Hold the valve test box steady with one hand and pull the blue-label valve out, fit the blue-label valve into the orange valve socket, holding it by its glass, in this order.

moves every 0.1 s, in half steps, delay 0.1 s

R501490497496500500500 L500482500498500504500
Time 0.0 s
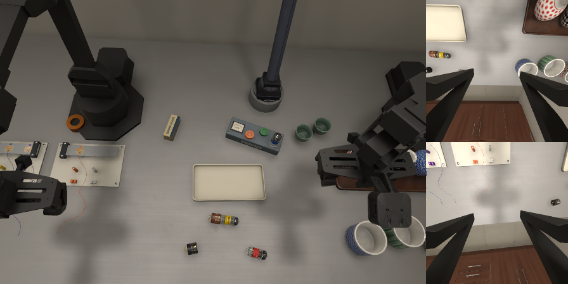C564 R428634279500600501600500498066 L569632290501600501600499498066

R517492509494494497500 L500484507495508507500
R542496524489484493500 L498484520492518514500
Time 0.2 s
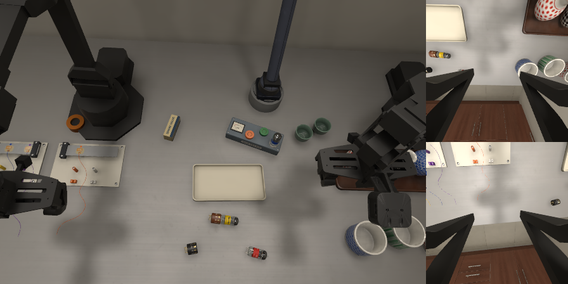C564 R428634279500600501600500498066 L569632290502600501600498497066

R572500544483470487500 L497488534489534520500
R600502560478460483500 L493484548483544526500
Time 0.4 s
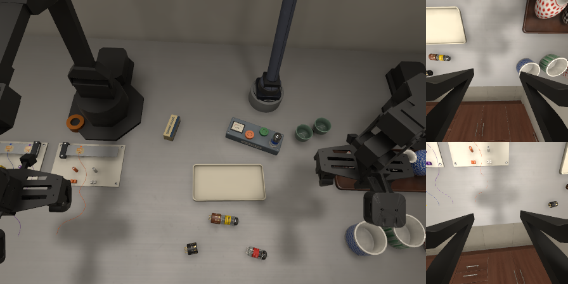C564 R430635280502600500600498502066 L569634291500600501600500492066

R613508571476454479500 L491488556480552530500
R620514576476452479500 L490494559481556532500
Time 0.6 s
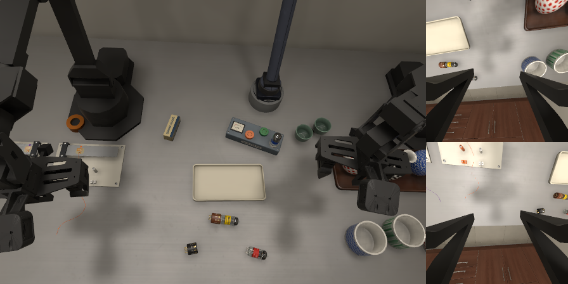C564 R438636285507600496599494514066 L568635294494600497598505479066

R624516578475452477500 L490498559480558533500
R626516577475452477500 L492500558480556533500
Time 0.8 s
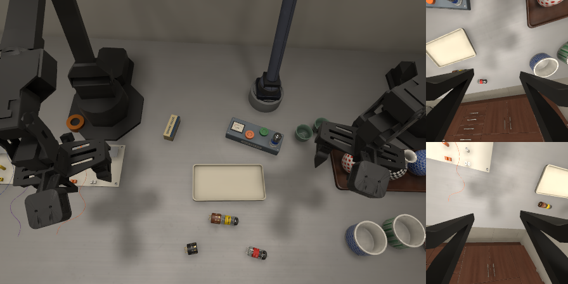C564 R448638291513599491595490528066 L568636299486599495592511462066

R626516577477450476500 L489500557480556533500
R624516578477450476500 L489500557482558533500
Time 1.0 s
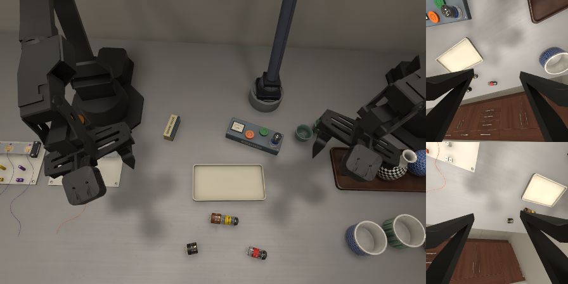C564 R461641299522597487588486545066 L567639304476597493581516444066

R622516579477450476500 L489500553482558533500
R622516579477450476500 L489502548482556533500
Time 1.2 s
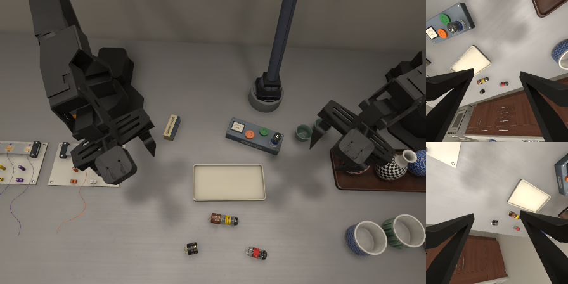C564 R468642303528595486582484555066 L566640308469595494571519433066

R624520578480450477500 L488502544482556533500
R624528578481452479500 L487502542481556532500
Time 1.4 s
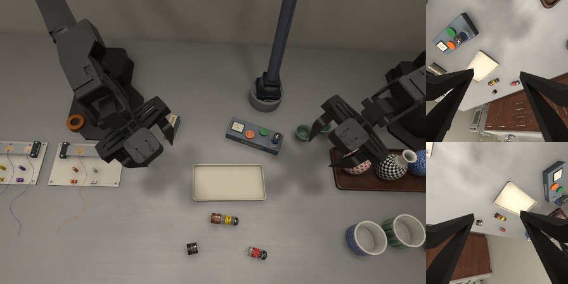C564 R478644310535592485573483567066 L566642311461592496558521421066

R626530577482452481500 L485502539481556532500
R627530579482450481500 L484502537482554533500
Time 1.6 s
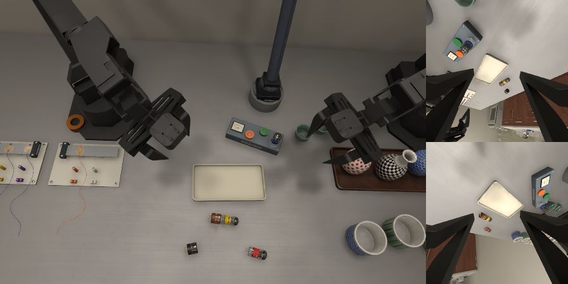C564 R488647316542590486562483577066 L565644315454589499541520411066

R627528579481448479500 L480514542484554532500
R624526578479446475500 L475532545487554529500
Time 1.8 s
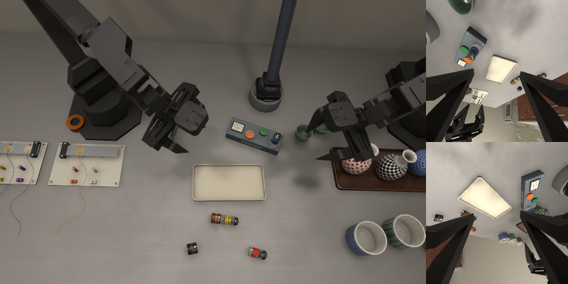C564 R500650324550586489546485588066 L563647319447584505519518403066

R622522570478446474500 L473542546488552528500
R617518559478446471500 L470550543490552527500
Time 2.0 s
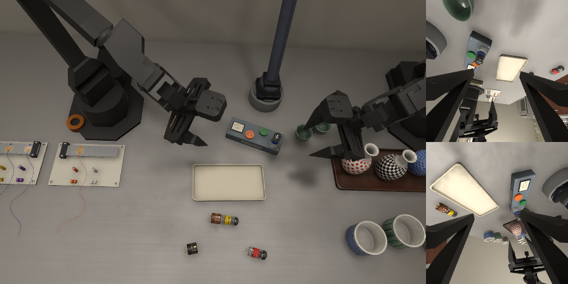C564 R510652330557582492529489595066 L561650323442581511501514401066

R612522550480454474500 L471546538492550526500
R610530542485466479500 L471538530492546523500
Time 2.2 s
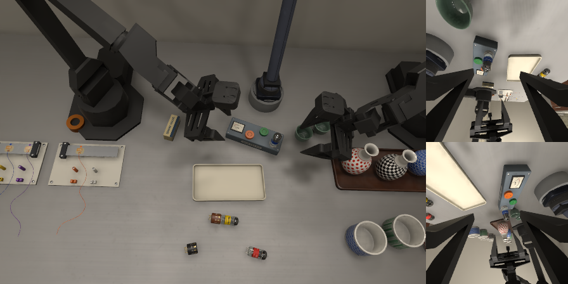C564 R519655334563578497512494599066 L559655326439577518483510402066

R604536537491476480500 L472528519492538523500
R592540527493478483500 L469516511493532520500
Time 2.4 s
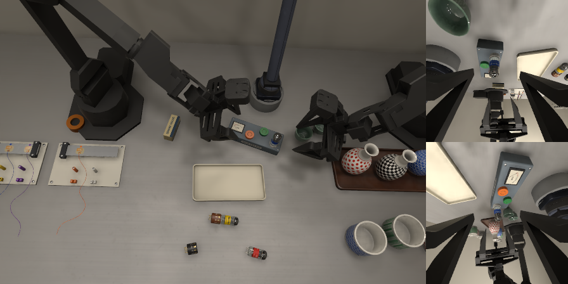C564 R527659338566575500503497600066 L557658328437574524470505405066

R574536515494482485500 L472510504495526519500
R560530507497488488500 L476502502496520514500
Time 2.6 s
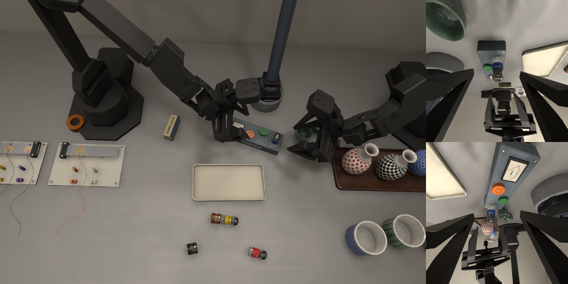C564 R531662340568573502496500600066 L556660329436572527463503407066

R543516503500492488500 L480496498497512511500
R531504501 L485492495498506508500
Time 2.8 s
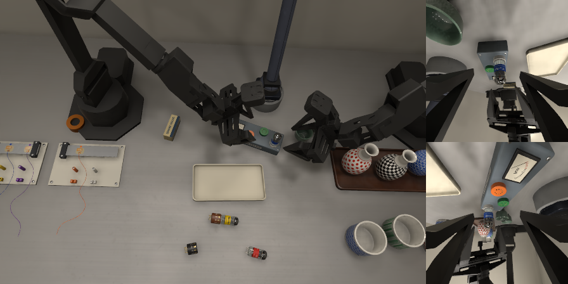C564 R535666340569572505492502600066 L555661330436571530458501409066

hold
R513488499502502496500 L489486493499502505500
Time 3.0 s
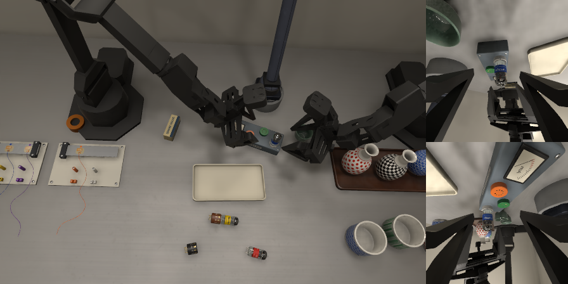C564 R536667340570571506491501600066 L554662330436570531456500410066

hold
hold
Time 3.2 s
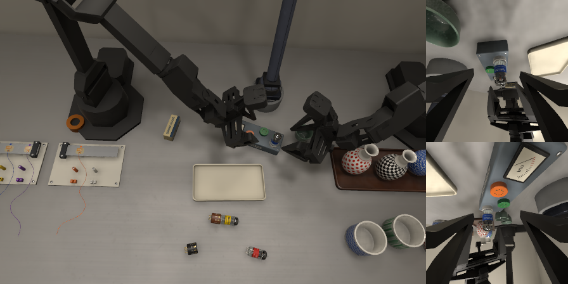C564 R536667340570571506492500600066 L554662330436570532456500410066

R514488501498498497469 L492486493500500504474
R526496508498496497500 L487486494504498507500
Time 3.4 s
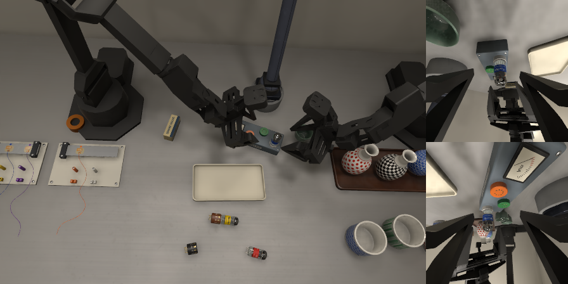C564 R537667340570571506492501600064 L554662330436570532455500411060

R542508517498492497500 L479484491509494508500
R551518521497492495500 L470486492513492511500
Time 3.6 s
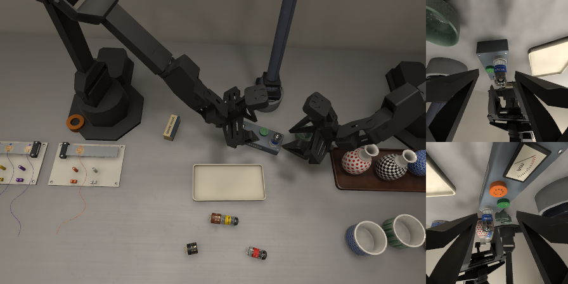C564 R538669341570571507490501599046 L553662330435569533456501410042

R550524519497492495500 L464488493516492512500
R542524513 L460498498512494509500
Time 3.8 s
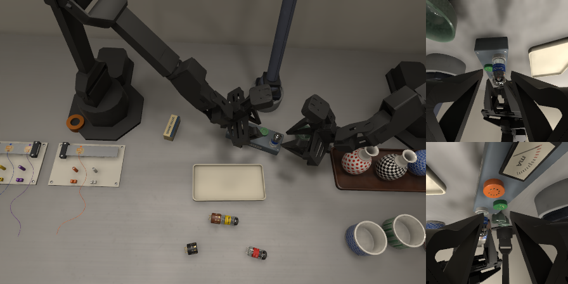C564 R541671343570571508487502599035 L552662330434567534458504410040

R533518504 L457506502
R525508499 L461508504
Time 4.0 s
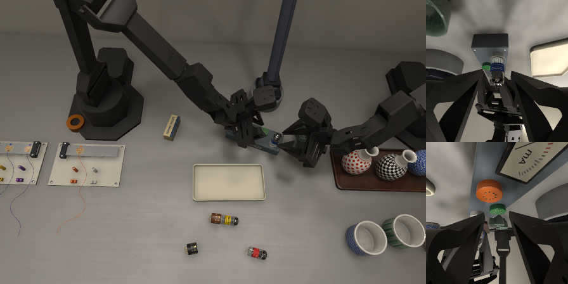C564 R543674344570571509485503599035 L550663330432564535459507409040

L465506507499498505500
L474500503
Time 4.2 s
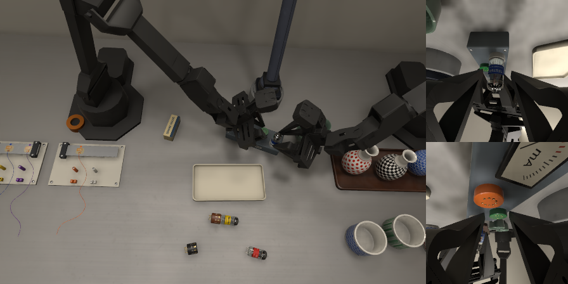C564 R545675344570571509486502599035 L547665331432564536459508409040

hold
hold
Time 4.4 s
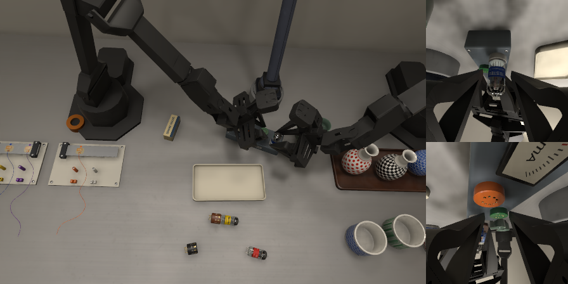C564 R545675344570570509486502599035 L546666331432564535460507409040

L488486495
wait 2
R509490499498500497465 L488486495498500504460
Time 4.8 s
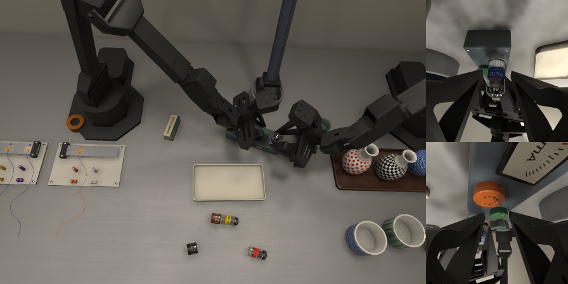C564 R545675344570570508486502599035 L546666331431564535460507409040

hold
hold
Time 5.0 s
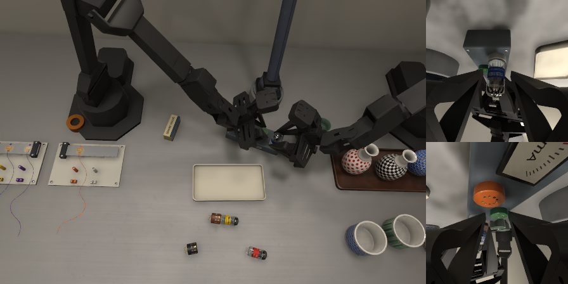C564 R545675344571570508486502599028 L546666331431564535460507409034

hold
hold
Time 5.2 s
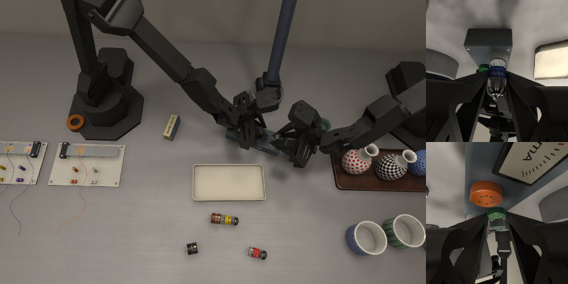C564 R545675344571570508486502599024 L545666331431564535460507409021

hold
R498504501501500502500 L490474499497500506500
R482530506501500509500 L488452500496502509500
R471548510502500515500 L487436501496502514500
R464560509501500518500 L484424500495502515500
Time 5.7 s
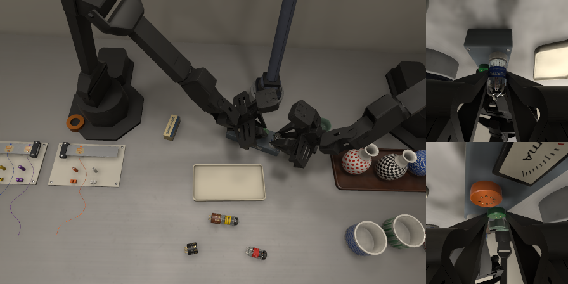C564 R545675344571570508486502599024 L545666331431564535460507409020

R459568510502500520500 L483420498500502516500
R459570510 L481422495508502514500
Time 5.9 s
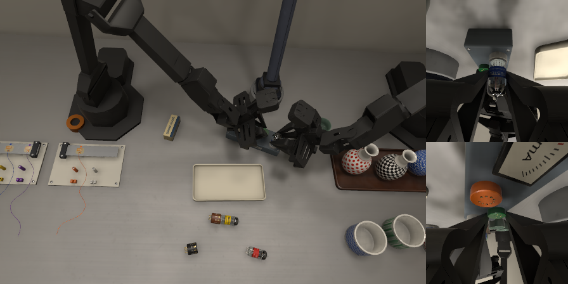C564 R545675344570570508486502599024 L546666331432564536460508409020

L480424493510502513500
R458572508 L479430491
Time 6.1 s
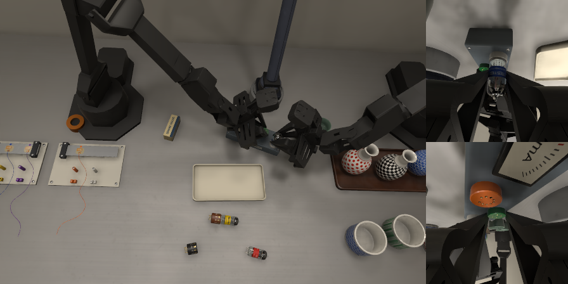C564 R545675345571570509485503599024 L546665331432563538460512409020

hold
L488458495499500510500
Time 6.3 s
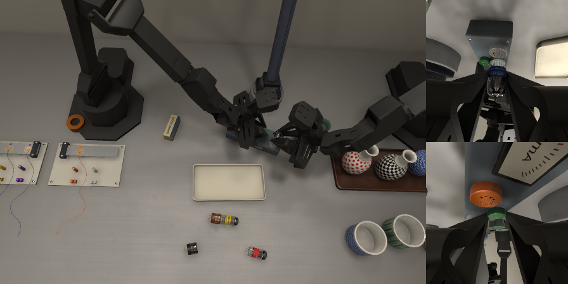C564 R545675345571570508486502599024 L545662331432561540459513410020

hold
hold
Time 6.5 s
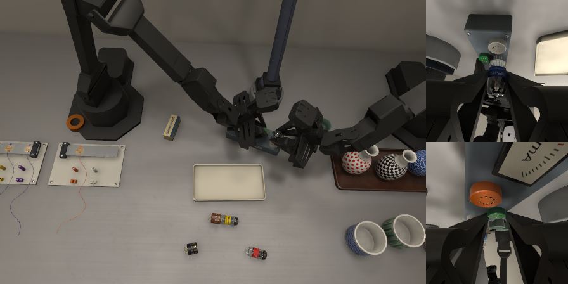C564 R545675345571570508486502599024 L544661331431561540459513410020

R480530505501500509500 L490452494488498507500
R497494502500500500500 L490444494482498506500
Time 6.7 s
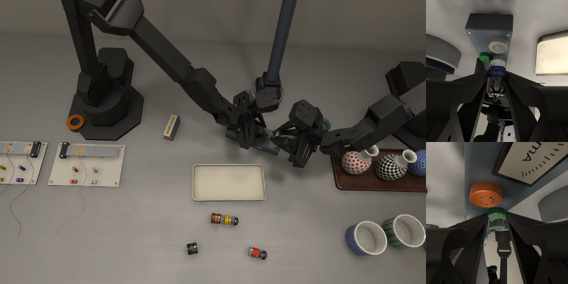C564 R545675345571570508486502599024 L544661331431560540459513410020

R501486502499500498500 L488444495481498507500
R503484501
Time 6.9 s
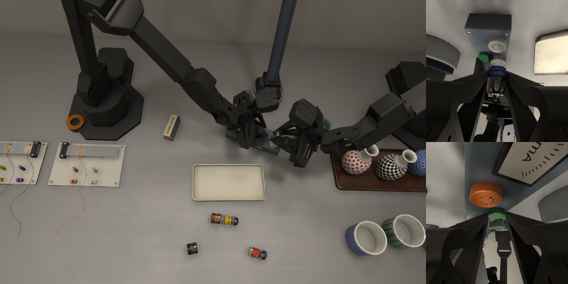C564 R545675345571570508487502599024 L544660331432562538460512409020

R503484501
R504484500500500496500 L491462496
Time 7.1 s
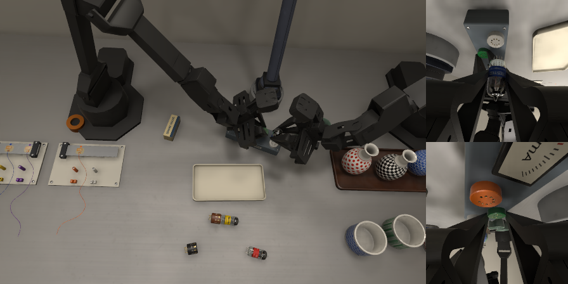C564 R545675345570570509486502599024 L544659331432563536459508409020

R504484500
hold
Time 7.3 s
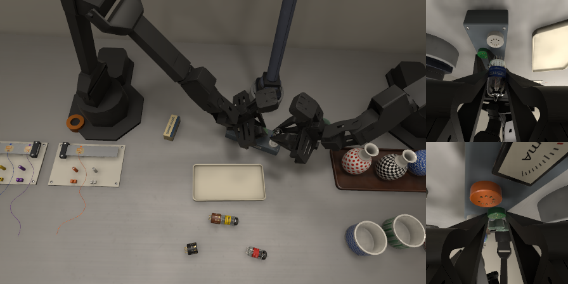C564 R545675345570571509486502599024 L544659331432564536459508409020

R503482501500500496519
R496474498499500498500
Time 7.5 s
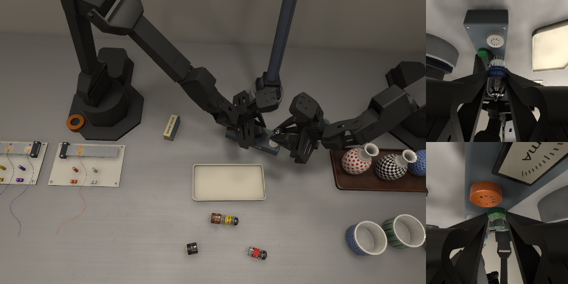C564 R545675345571570508487502599024 L544659331432564536459508409020

R485466497500502500500 L489466497495500507500
R465458499499502498500 L477478509495500503500
